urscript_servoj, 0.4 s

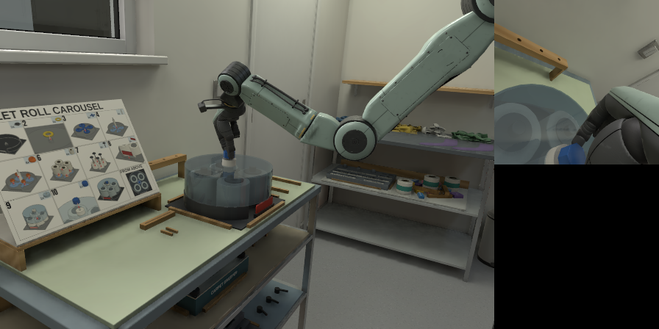R joints -18 32 86 -37 -99 38, 702 74 1058, -12 -17 -98, 81 -59 1, 15, tips 20 33 148, 20 80 149, 8 54 76, -13 51 68. Torso joints 773. Base. Camera 23 988 1342, 53 -80 -27, -82 -56 5
servoj([-0.3078, 0.5505, 1.5040, -0.6417, -1.7334, 0.6577])
rq_move(223)
set_thumb([0.020, 0.033, 0.148])
set_index([0.020, 0.080, 0.149])
set_middle([0.008, 0.054, 0.076])
set_ring([-0.013, 0.051, 0.068])
set_torso([0.773])
set_base([0.000, 0.000, 0.0000])

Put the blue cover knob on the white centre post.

servoj([-0.3061, 0.5534, 1.5012, -0.6364, -1.7397, 0.6549])
rq_move(214)
set_thumb([0.021, 0.030, 0.148])
set_index([0.020, 0.083, 0.150])
set_middle([0.008, 0.053, 0.077])
set_base([0.000, 0.000, 0.0001])
